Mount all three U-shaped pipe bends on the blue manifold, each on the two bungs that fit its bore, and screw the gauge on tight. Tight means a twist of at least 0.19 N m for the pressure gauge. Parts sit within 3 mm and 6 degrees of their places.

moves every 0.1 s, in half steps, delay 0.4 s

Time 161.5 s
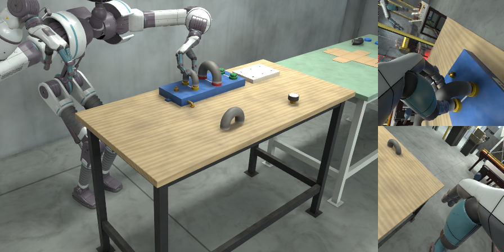C529 R378624588499600500584501445119t521486652i530630654m506630655e274648607 L503663698531584456577505564026t522465653i534419655m509420654e506629847

L500502500t502483496i498512497
Lt502484496m500505498
L500504500t502488497i499509498m500504499
L500502500t501496499i500503499m500501499
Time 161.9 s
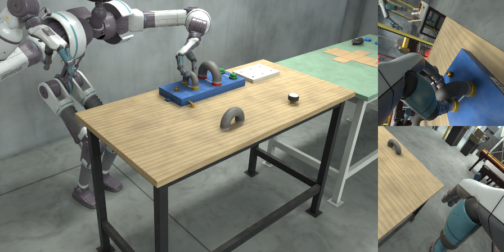C529 R378624588499600500584501445119t521486652i530630654m506630655e274648607 L502664698531584456577505564027t522466653i533419655m509420654e506630848

Lt500501500i500499500m500499500
L500500500
L500498500i500499500m500499500
L501492498t500501500m500499500
L501482498t500503500i500497500m500497500e501488503
L504468495499496502500t500506500i500493500m500494501e502482492
L507460485501492503500i500495499m500495500e508478482
L517468468505482504500t500502500m500497500
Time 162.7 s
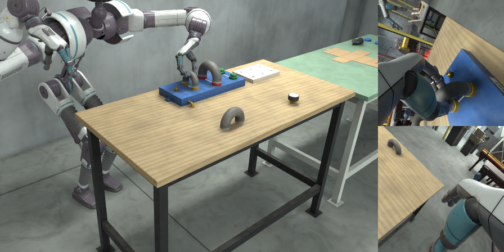C529 R378624588499600500584501445119t521486652i530630654m506630655e274648607 L503664698531584456577505564031t522468653i533416655m509418654e506629847

L524482451507474504500
L531488437508468507500t499503500i500497500m500496500
L535492431510464509500t499507500i500493500m500492500
L535496431508462509500t500507500i500493500m500492500
